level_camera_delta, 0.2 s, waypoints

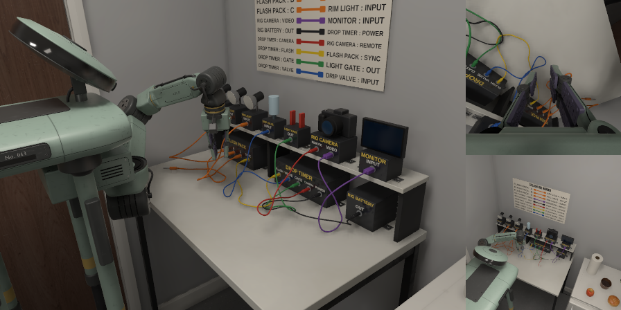R -67 443 1133, 3 98 17, -99 1 10, 25. Base. Camera 630, -2 37 93, 100 6 0

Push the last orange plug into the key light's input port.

R421508586498451502500 B500500500
